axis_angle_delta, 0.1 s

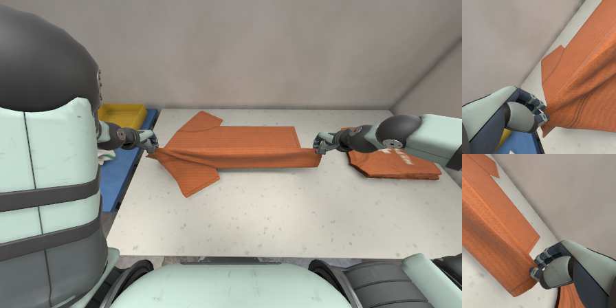R 478 -326 144, 0 0 -100, 100 -2 0, 2, tips 13 36 102, 17 51 105, 3 51 105, -10 47 102. L 483 290 147, -1 1 -100, -100 2 1, 1, tips 13 -37 103, 19 -50 106, 3 -50 106, -11 -42 102. Base. Head 0 54. Camera 127 -2 609, 59 0 -81, 0 -100 0

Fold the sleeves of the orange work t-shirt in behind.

right position: 1.7 0.0 2.0; gripper: 0.0; thumb: 0.3 2.2 -1.2; index: 0.0 -1.7 -0.7; middle: 0.1 -0.7 -0.3; ring: 0.0 -0.1 0.0
left position: 1.7 0.0 2.0; rotation: 0.10 -0.21 0.97 0.3; gripper: 0.0; thumb: 0.4 -2.6 -1.4; index: -0.3 2.0 -0.9; middle: 0.1 1.1 -0.5; ring: 0.0 0.0 0.0
base: 0.0 0.0 0.0
